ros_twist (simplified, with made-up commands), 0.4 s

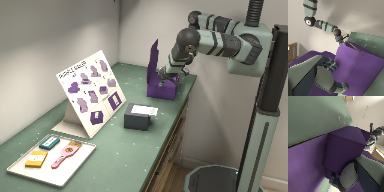R 487 -207 27, 78 2 -62, -3 100 -1, 0, tips 11 27 91, 17 38 89, 6 39 53, -8 37 46. L 462 34 105, 37 -38 -85, -2 91 -41, 50, tips 13 -7 105, 17 -68 105, 3 -71 105, -10 -72 102. Base. Camera 225 1548 699, 19 -89 -41, -97 -24 7

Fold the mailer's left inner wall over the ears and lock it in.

right_twist: {linear: {x: 0.000, y: -0.001, z: 0.000}, angular: {x: 0.00, y: 0.00, z: 0.00}}
right_gripper: {position: 0.000}
right_thumb: {thumb_x: 0.000, thumb_y: 0.000, thumb_z: 0.000}
right_index: {index_x: 0.000, index_y: 0.000, index_z: 0.000}
right_middle: {middle_x: 0.000, middle_y: 0.000, middle_z: 0.000}
right_ring: {ring_x: 0.000, ring_y: 0.000, ring_z: 0.000}
left_twist: {linear: {x: 0.003, y: -0.049, z: -0.056}, angular: {x: 0.17, y: -0.02, z: -0.07}}
left_gripper: {position: 0.053}
left_thumb: {thumb_x: 0.000, thumb_y: 0.000, thumb_z: 0.000}
left_index: {index_x: -0.001, index_y: -0.003, index_z: 0.000}
left_middle: {middle_x: 0.000, middle_y: 0.000, middle_z: 0.000}
left_ring: {ring_x: 0.000, ring_y: 0.000, ring_z: 0.000}
cmd_vel: {linear: {x: 0.000, y: 0.000}, angular: {z: 0.000}}
